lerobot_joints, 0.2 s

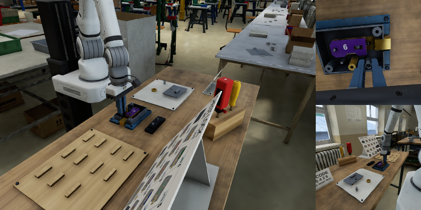R joints 30 19 134 1 27 -30, 381 -181 39, 0 0 -100, -1 -100 0, 11. Torso joints 508. Base. Camera 843 -729 490, -40 75 -52, 87 48 2
{"j1.pos": 29.6, "j2.pos": 19.3, "j3.pos": 134.0, "j4.pos": 0.7, "j5.pos": 26.7, "j6.pos": -29.7, "grip.pos": 10, "t1.pos": 508.1, "forward.pos": 0.0, "left.pos": 0.0, "turn_left.pos": 0.0}

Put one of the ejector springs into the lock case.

{"j1.pos": 29.5, "j2.pos": 20.2, "j3.pos": 134.1, "j4.pos": 0.8, "j5.pos": 25.7, "j6.pos": -29.8, "grip.pos": 7, "t1.pos": 508.1, "forward.pos": 0.0, "left.pos": 0.0, "turn_left.pos": 0.0}
